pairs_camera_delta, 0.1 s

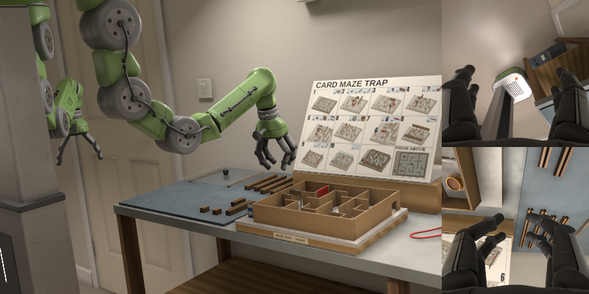R 172 48 1522, 22 91 35, -81 -2 58, 35, tips 18 -25 146, 18 26 146, -18 26 146, -18 -25 146. L -520 42 1872, 10 98 18, 97 -14 21, 126, tips 18 74 147, 18 -74 147, -18 -74 147, -18 74 147. Base. Camera 462, -10 -98 -18

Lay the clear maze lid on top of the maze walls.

R: position x=-27 y=-8 z=+60 rotation rx=+2.2 ry=-2.0 rz=-1.8 grip=+1 thumb thumb_x=+0 thumb_y=+0 thumb_z=+0 index index_x=+0 index_y=+0 index_z=+0 middle middle_x=+0 middle_y=+0 middle_z=+0 ring ring_x=+0 ring_y=+0 ring_z=+0 | L: position x=+0 y=+0 z=+0 | base forward=+0 left=+0 turn_left=+0.0
